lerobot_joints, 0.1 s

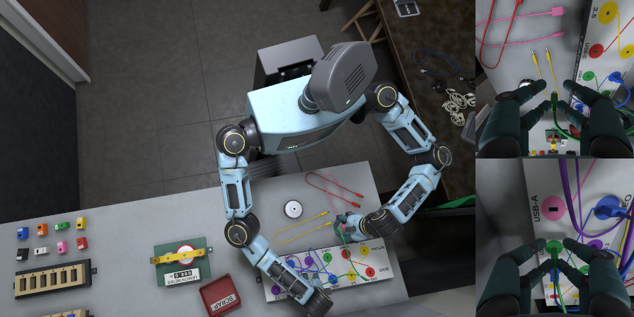R joints 65 15 -60 55 67 -87 -139, 591 -94 83, 0 20 -98, -99 13 2, 23, tips 19 -20 131, 19 19 131, -19 8 131, -19 -8 130. L joints 67 35 -67 108 -99 93 61, 428 58 167, -3 -23 -97, 99 -13 0, 23, tips 19 20 131, 19 -20 131, -19 -12 131, -19 11 131. Torso joints 730. Base. Camera 322 -302 1209, -23 8 -97, 30 95 0
{"right_j1.pos": 65.0, "right_j2.pos": 15.0, "right_j3.pos": -60.2, "right_j4.pos": 55.3, "right_j5.pos": 66.8, "right_j6.pos": -87.2, "right_j7.pos": -139.4, "right_grip.pos": 21, "right_thumb_x.pos": 18.5, "right_thumb_y.pos": -19.8, "right_thumb_z.pos": 130.9, "right_index_x.pos": 18.6, "right_index_y.pos": 19.5, "right_index_z.pos": 130.8, "right_middle_x.pos": -18.6, "right_middle_y.pos": 8.4, "right_middle_z.pos": 130.5, "right_ring_x.pos": -18.6, "right_ring_y.pos": -8.2, "right_ring_z.pos": 130.5, "left_j1.pos": 66.8, "left_j2.pos": 34.9, "left_j3.pos": -66.8, "left_j4.pos": 108.3, "left_j5.pos": -98.9, "left_j6.pos": 92.7, "left_j7.pos": 61.3, "left_grip.pos": 21, "left_thumb_x.pos": 18.6, "left_thumb_y.pos": 19.7, "left_thumb_z.pos": 131.1, "left_index_x.pos": 18.6, "left_index_y.pos": -19.9, "left_index_z.pos": 131.0, "left_middle_x.pos": -18.6, "left_middle_y.pos": -12.1, "left_middle_z.pos": 130.6, "left_ring_x.pos": -18.6, "left_ring_y.pos": 11.1, "left_ring_z.pos": 130.6, "t1.pos": 729.5, "forward.pos": 0.0, "left.pos": 0.0, "turn_left.pos": 0.0}

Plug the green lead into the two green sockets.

{"right_j1.pos": 64.6, "right_j2.pos": 14.0, "right_j3.pos": -60.7, "right_j4.pos": 52.8, "right_j5.pos": 66.3, "right_j6.pos": -86.2, "right_j7.pos": -140.5, "right_grip.pos": 20, "right_thumb_x.pos": 18.5, "right_thumb_y.pos": -19.3, "right_thumb_z.pos": 130.8, "right_index_x.pos": 18.6, "right_index_y.pos": 19.6, "right_index_z.pos": 130.8, "right_middle_x.pos": -18.6, "right_middle_y.pos": 0.4, "right_middle_z.pos": 127.5, "right_ring_x.pos": -18.6, "right_ring_y.pos": -0.2, "right_ring_z.pos": 127.5, "left_j1.pos": 66.9, "left_j2.pos": 34.5, "left_j3.pos": -66.9, "left_j4.pos": 107.7, "left_j5.pos": -98.9, "left_j6.pos": 92.7, "left_j7.pos": 61.0, "left_grip.pos": 21, "left_thumb_x.pos": 18.6, "left_thumb_y.pos": 19.2, "left_thumb_z.pos": 131.1, "left_index_x.pos": 18.6, "left_index_y.pos": -20.0, "left_index_z.pos": 131.0, "left_middle_x.pos": -18.6, "left_middle_y.pos": 3.9, "left_middle_z.pos": 122.9, "left_ring_x.pos": -18.6, "left_ring_y.pos": -5.0, "left_ring_z.pos": 122.8, "t1.pos": 728.9, "forward.pos": 0.0, "left.pos": 0.1, "turn_left.pos": 0.0}
